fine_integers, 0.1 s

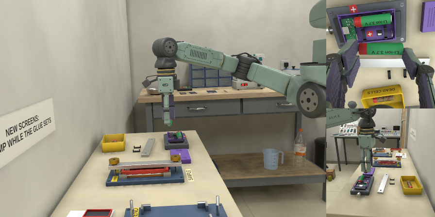R 703 -120 105, 0 1 -100, -2 100 1, 64. Base. Camera 596 900 314, 12 -98 -17, -99 -11 -4
70269,-11982,10547,369,-31397,-118,6376,0,0,0

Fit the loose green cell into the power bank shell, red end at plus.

69789,-12972,8847,1872,-31301,5,5395,-2,6,-1
